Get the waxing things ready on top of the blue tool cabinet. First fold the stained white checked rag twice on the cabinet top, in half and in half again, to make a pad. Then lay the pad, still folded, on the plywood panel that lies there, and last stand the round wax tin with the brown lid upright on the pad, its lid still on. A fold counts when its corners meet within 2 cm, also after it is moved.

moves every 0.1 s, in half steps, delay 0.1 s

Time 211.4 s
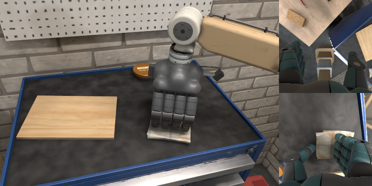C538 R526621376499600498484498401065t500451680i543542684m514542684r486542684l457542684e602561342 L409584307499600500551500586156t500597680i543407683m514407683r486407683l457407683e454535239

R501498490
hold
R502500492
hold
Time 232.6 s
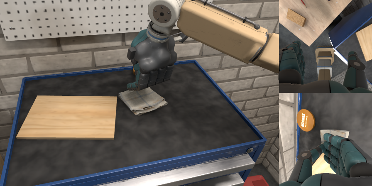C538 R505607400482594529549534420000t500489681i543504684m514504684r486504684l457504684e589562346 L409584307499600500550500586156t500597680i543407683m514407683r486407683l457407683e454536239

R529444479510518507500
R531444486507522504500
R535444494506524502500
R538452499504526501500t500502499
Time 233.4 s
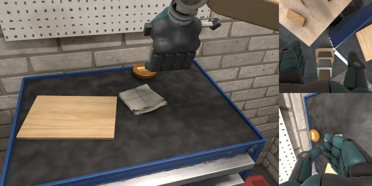C538 R520590399492589544515545412000t500489680i543507684m514507684r486507684l457507684e605543351 L409584307499600500550500586156t500597680i543407683m514407683r486407683l457407683e454536239

R542488519500536500500
R544488519500534500500
R544490521501534498500
R543494523501536498500
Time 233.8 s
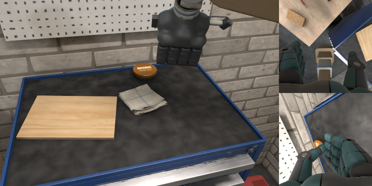C538 R529588404504590544491545411000t500489680i543507684m514507684r486507684l457507684e606539352 L409584307499600500550500586156t500597680i543407683m514407683r486407683l457407683e454536239

R541496523500536500500
R539494522500534500500
R539494522502532501500
R536496519502526499500
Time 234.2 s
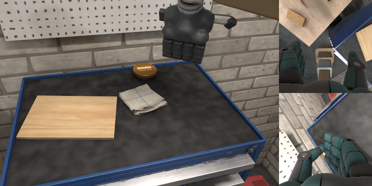C538 R538588410516590541467544416000t500489680i543507684m514507684r486507684l457507684e604538353 L409584307499600500550500586156t500597680i543407683m514407683r486407683l457407683e454536239

R529496515501520498500
R519494508500514500500
R508494500
hold
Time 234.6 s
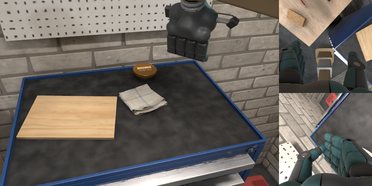C538 R543588414522590538456544422000t500489680i543507684m514507684r486507684l457507684e604538353 L409584307499600500550500586156t500597680i543407683m514407683r486407683l457407683e454536239

hold
hold
hold
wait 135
R481510488496538515500t500501500i500500499m500500499r500500499l500500499
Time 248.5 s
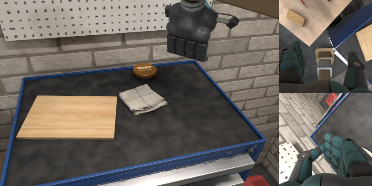C538 R543588413522590539456544422000t500489680i543507684m514507684r486507684l457507684e604538353 L409584307499600500550500586156t500597680i543407683m514407683r486407683l457407683e454536239

R457524477492574529500t500496500i500505500m500505500r500505500l500505500
R446532472490586535500t500488500i500512500m500510500r500510500l500512500
R448532472490586535500t500485500i500514500m500514500r500514500l500514500
R450530473490586535500i500511500m500511500r500511500l500511500
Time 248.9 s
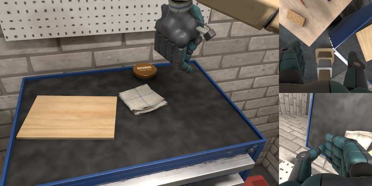C538 R533595409518596522415527454004t500484680i543514684m514514684r486514684l457514684e593546354 L408584308499600500551500586156t500597680i543407683m514407683r486407683l457407683e454536239

R450530471492586535500
R449532475495588526500
R446536478496590515500
R440536478497590512500
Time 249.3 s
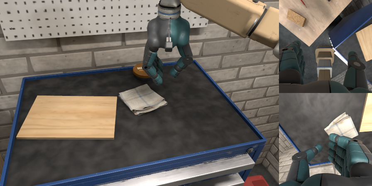C538 R521603404507599507402506519022t500475680i543523684m514523684r486523684l457523684e586552353 L409584307499600500550500586156t500597680i543407683m514407683r486407683l457407683e455536238

R440538478497592510500
R444538479497590510500
R448534479497584510500
R469518485500552506500
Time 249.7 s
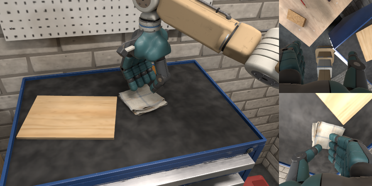C538 R508612400503600500437502577023t500474680i543523684m514523684r486523684l457523684e572559350 L408584307499600500550500586156t500597680i543407683m514407683r486407683l457407683e455536239

R492502493501518502500
hold
hold
R503506497499498502500
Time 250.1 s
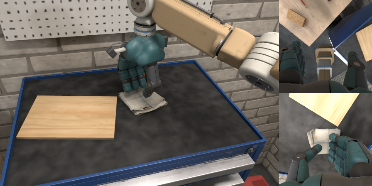C538 R505614399501600500450501586023t500474680i543523684m514523684r486523684l457523684e569561349 L409584307499600500550500586156t500597680i543407683m514407683r486407683l457407683e455537239

R503518497
R501522496
R501516496
R501510496499498502500
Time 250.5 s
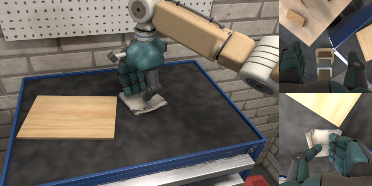C538 R505619399501600499449501586023t500474680i543523684m514523684r486523684l457523684e569563348 L409584307499600500550500586156t500597680i543407683m514407683r486407683l457407683e455536239

R501508496
hold
hold
hold
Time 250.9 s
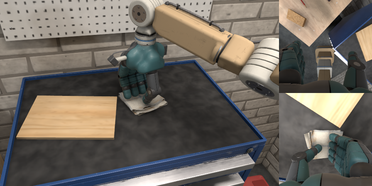C538 R505621399500600498448501586023t500474680i543523684m514523684r486523684l457523684e569564347 L409584307499600500550500586156t500597680i543407683m514407683r486407683l457407683e455536239

R511496491502510501500
R524498482502526499500
R536498475502534499500
R539498474500536500500
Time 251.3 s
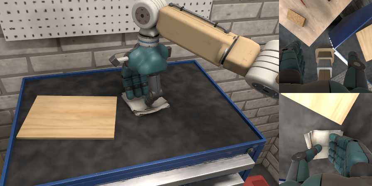C538 R508621397500600500460500592023t500474680i543523684m514523684r486523684l457523684e573564347 L408584307499600500550500586156t500597680i543407683m514407683r486407683l457407683e455536239

R540498476499538502500
R543498481500538500500
R539498486498536499500
R530498490498536501500
